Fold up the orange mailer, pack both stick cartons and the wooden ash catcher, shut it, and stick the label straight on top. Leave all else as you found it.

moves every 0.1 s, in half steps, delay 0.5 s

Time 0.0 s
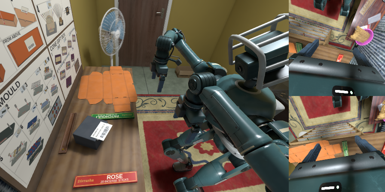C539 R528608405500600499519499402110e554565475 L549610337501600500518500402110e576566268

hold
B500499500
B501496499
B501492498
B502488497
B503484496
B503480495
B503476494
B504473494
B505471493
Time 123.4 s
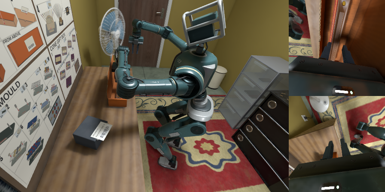C539 R496622529501600499600499505024e558585568 L476639450492600500400492498035e491594377

L511480463498518496500
hold
hold
hold
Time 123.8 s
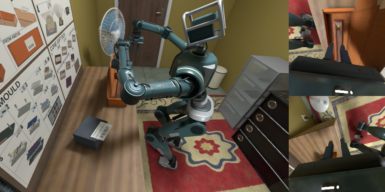C539 R496622529501600499600499505024e558585568 L480626433498600501403498525022e498590364

B499500504
B497498516
B494496532
B490494547
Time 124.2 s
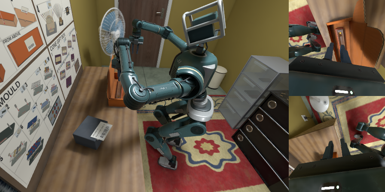C539 R496622529501600499600499505024e558585568 L482622426500600500407500536022e502590357

B488493560
B486491568
B486491572
B486491570
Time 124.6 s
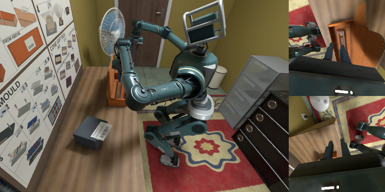C539 R494622526501600499600499508024e557585567 L483622423500600500406500533022e504590356

B487492565
B489493555
B492495542
B495497526
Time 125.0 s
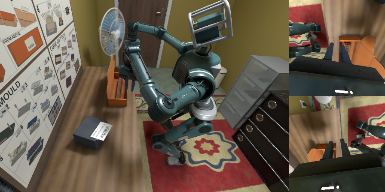C539 R489622508501600500597499526024e544585560 L496622404500600500401500516022e526590343

hold
hold
L500500500
hold
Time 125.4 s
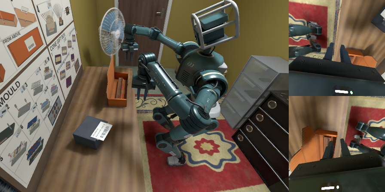C539 R486621489501600500590499543024e530585549 L512622389500600500400500498022e554590333

hold
L461496515
R494500501500502500500 L421494528
R465496506500516500500 L402494536e432472556
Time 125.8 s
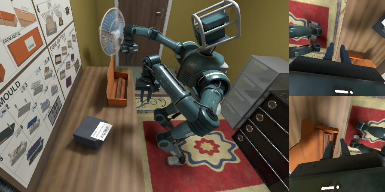C539 R486622486501600500589499545024e527585546 L515622386500600500400500495022e561590332

R435490513500530500500 L402492536e441466558
R419486514500538500500 L401490535
R416490514500538500500 L401492535
R416490514502538501500 L402492536
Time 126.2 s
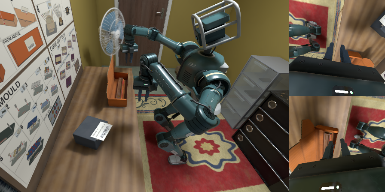C539 R486621486501600500589499545024e527585547 L510621388500600500400500495022e559590333

R421490515502536501500 L402492536
R450492510500524503500 L403492534
L407494532
R497500500 L443496522
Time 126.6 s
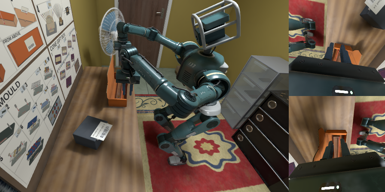C539 R473619488501600500597499525024e525584541 L489620396501600500400501495022e545585346

R500500500500500500500 L478498509
hold
hold
hold
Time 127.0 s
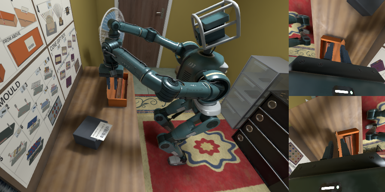C539 R460618490500600500600500505024e522582530 L469618403501600500400501495022e533583364

hold
hold
hold
hold
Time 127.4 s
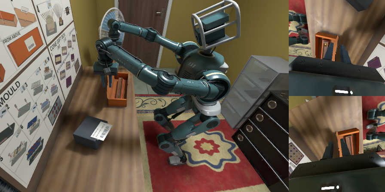C539 R460618490500600500600500505024e522582530 L464617405500600500400500495022e529582373

R500514500 L500514500
R500528500 L497528500e499508494
R500536500 L497536500e498510493
R500532500 L497532500
R502520501 L499520502
R500508500500500500476 L499508502500500500478
R500500500
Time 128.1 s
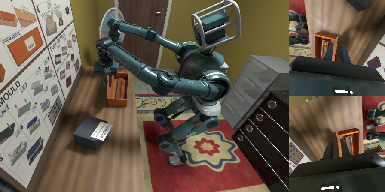C539 R460619490500600500600500505024e521583530 L464618405500600500400500495022e529583373

L500500500
hold
hold
hold
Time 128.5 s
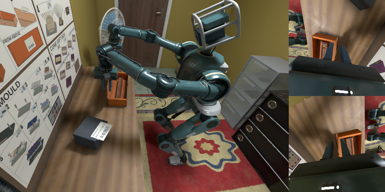C539 R460625490500600500600500505024e521586532 L463625406500600500400500495022e529585372

hold
hold
R500500500500504500500 L500500500500496500500
R506500499500526500500 L506500502500474500500
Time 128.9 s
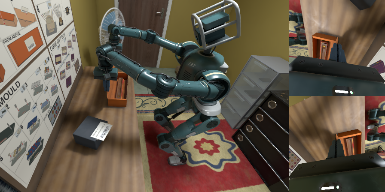C539 R460625490500600500600500505002e521586532 L463625406500600500400500495003e529585372

R511500498500548500500e506492512 L512500504500452500500
R515500497499560502500 L515500504500440500500
R516500495497562500500 L515500507502438501500
R518500493496564502500 L516500509502436504500e510494480
R519500492495562506500 L517502511502438507500
R517502491494562508500 L516502512504438508500
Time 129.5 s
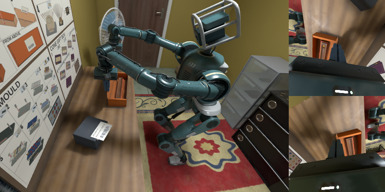C539 R460625490500600500600500498002e521586532 L464625406500600500401500488002e529585371

R516502489494562508500 L516502512504438508500
R517502488491562508500e510494523 L516504512504440511500
R518502489490560513500 L515504514507440513500
R517504488489560514500 L515504514509438514500e517494475
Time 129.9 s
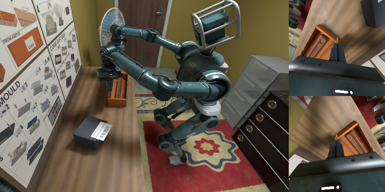C539 R464625490499600500589501455002e523585536 L467625407498600500416498446002e531585368

R515504487486560515500 L513506515511440516500
R515506487485560516500 L513508515511440518500
R517508488485556519500 L515510514511444521500
R522516491486538532500 L520518507509462534500
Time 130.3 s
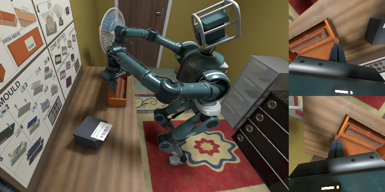C539 R467626488492600500561505421002e524585541 L471625409491600499447495415002e533585363

R528524499489518547500 L525526504502482550500
R532530501493506555500e532516557 L529532502498494556500
R530534503496502558500e528520549 L527538501495498559500
R526540502496500558500 L524542498497500560500
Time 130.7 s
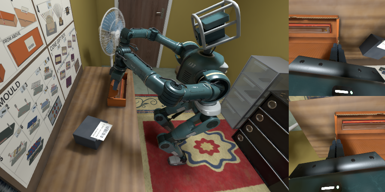C539 R471627485479598499521504402002e527585546 L474626412479598499489497401002e536584358

R522538501496500555500 L520542497496500558500
R513524500496500535500 L511526498497500538500
L503512500
L498502499500498503500
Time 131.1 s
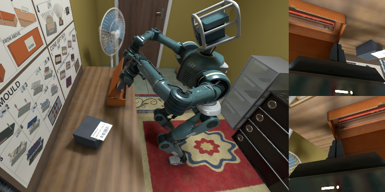C539 R476631484448586498503500400002e532588556 L479630414449586497506500400002e542587349

hold
hold
hold
L498502499499500502514
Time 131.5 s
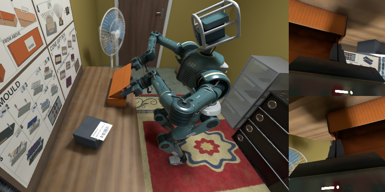C539 R480638484421561497503499400002e535595560 L483637414421561496505501400002e545594343

hold
hold
hold
R500502500499500502500 L503498500
L522480501500502500500
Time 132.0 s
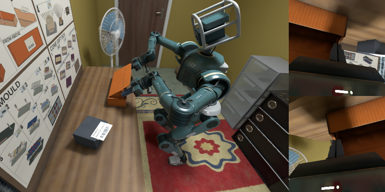C539 R480638484420560497503499400002e535595561 L483637414420560496506502400002e545594343

L537464501500504497500e516474489
L531470483500502490500
L512488464501500483500
L504500452501500478500
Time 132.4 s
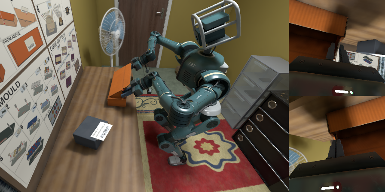C539 R480638484421561497503499400002e535595561 L483638414420560496506502400016e545595343

L500498454499504479497
L489494472486524482500
L476492489473546482500
L470488497465556483500
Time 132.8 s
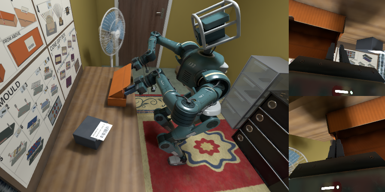C539 R480638484420560497503499400002e535595561 L488633413422562497504501400016e548591341

L468488499463560482496e494472511
L468488499463560482500e488472516
L470488497465560483500
L470488497462560484500
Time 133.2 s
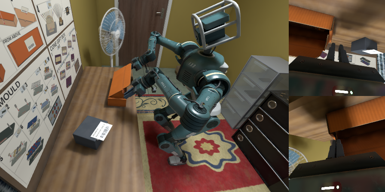C539 R480638484420560497503499400002e535595561 L488632404431573500498497400013e555590335

L470488497462560484500
L470488497464560485500
L470490497465560483492
L471490498463560482500
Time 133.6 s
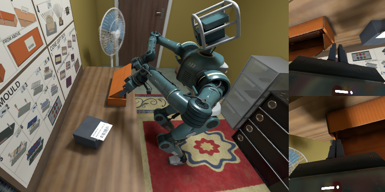C539 R480638484420560497503499400002e535595561 L481630404443582507456477413008e554585337

L472492504464560485500
L476498515470562487500e466488545
L479506527474564488500e469492544
L482512539479566491500e470498543
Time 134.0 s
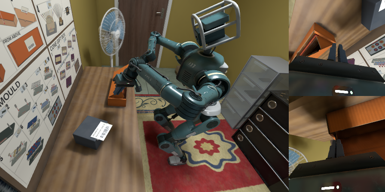C539 R480638484420560497503499400002e535595561 L475627403456590507421466449008e549582343

L486518547482568491500
L488518552483570492500
L489518554484570491500
L487518553484570491500
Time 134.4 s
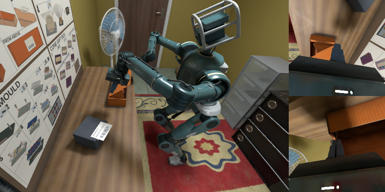C539 R480638484420560497503499400002e535595561 L469626404469595501405469496000e541580352

L488520552484568491500
L490518553483568492500e477502560
L492518557483570492500
L495518569486570492500
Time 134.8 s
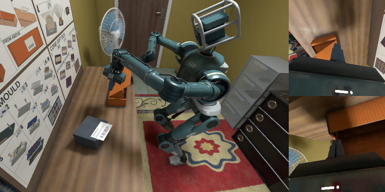C539 R480638484420560497503499400002e535595561 L466629414476597502414478546000e535581362

L503522582490566490500
L510522573493552492500
L514522548498534496500
L509522522498518499500
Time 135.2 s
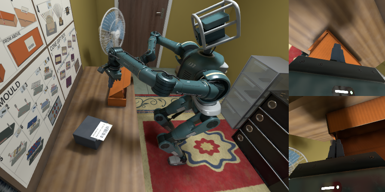C539 R480638484420560497503499400002e535595561 L464633425484599501446491584000e529583374

L502520507500506500500
R498498499499498502500
L502514501
hold
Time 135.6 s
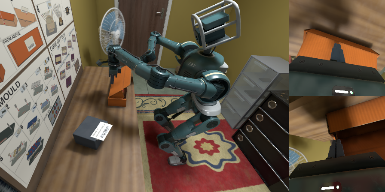C539 R480638484420560497503499400002e535595561 L465637440490600499489500599000e525586389

hold
R498496499499500502514
hold
hold
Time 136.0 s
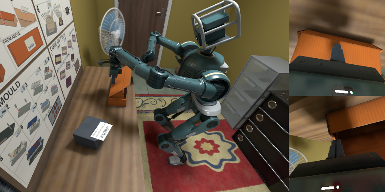C539 R480639485421561497503499400002e535595561 L466639443490600500497500600000e524587390

hold
R513492503500500503500
R538474506499502504500
R542470517500502500500e516480515
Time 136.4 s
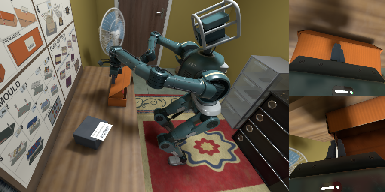C539 R480638484421561497503499400012e535595561 L466639443490600500497500600000e524587390

R520484533501502488500
R502496544502500481500
R496502548501500478500
R488484546491510478511 L504512501
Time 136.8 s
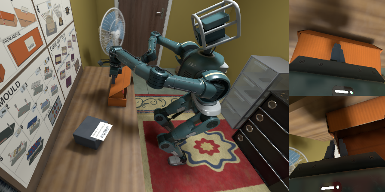C539 R482636485420560497503499400016e535595561 L466639443490600500497500600000e524587390

R474450543475530476500 L512514501
R467424540464544475516 L514516501
R465418536458548476500e507470498 L512522501
R477430517459546481518e499474492 L506528499
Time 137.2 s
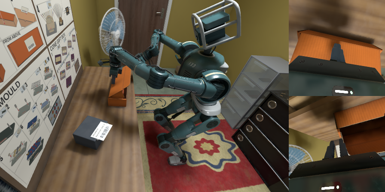C539 R487633492425566497502499400016e540592566 L466639443490600500497500600000e524587390

R499450482463544492500e486478482 L506532499
R519468449466542502523e476478472 L501530498
R531478430467540507500
R534482425468538509523 L496514499
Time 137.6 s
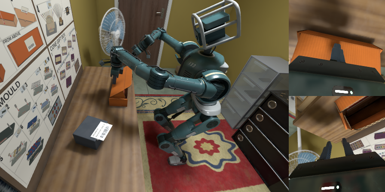C539 R482622500437578499478481404038e545589570 L467639443490599500497500600000e525587389

R535486424468538509500 L494502498
R528490441474530508500 L491494498
R515494471 L491486498e500488507
L488484499e501488508
